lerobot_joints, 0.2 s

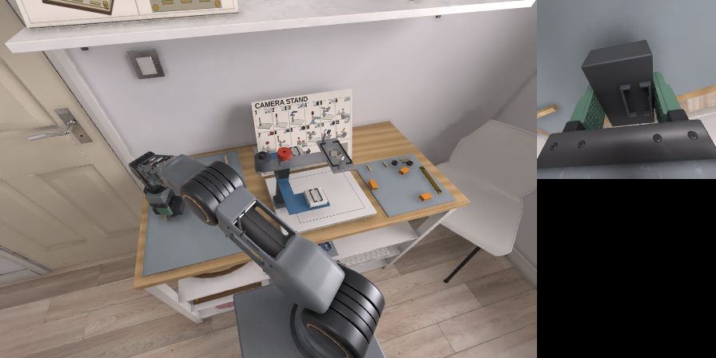R joints -37 64 55 0 62 143, 542 371 64, -1 0 -100, -96 27 1, 58. Torso joints 494. Base. Head -15 50. Camera 15 147 737, 62 -17 -77, -26 -97 0
{"j1.pos": -37.5, "j2.pos": 63.9, "j3.pos": 55.0, "j4.pos": 0.4, "j5.pos": 61.6, "j6.pos": 142.7, "grip.pos": 62, "t1.pos": 493.9, "forward.pos": 0.0, "left.pos": 0.0, "turn_left.pos": 0.0, "pan.pos": -14.9, "tilt.pos": 49.9}

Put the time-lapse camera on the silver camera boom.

{"j1.pos": -37.1, "j2.pos": 60.4, "j3.pos": 57.2, "j4.pos": 0.4, "j5.pos": 62.8, "j6.pos": 140.8, "grip.pos": 51, "t1.pos": 494.1, "forward.pos": 0.1, "left.pos": 0.0, "turn_left.pos": 0.0, "pan.pos": -14.9, "tilt.pos": 49.9}
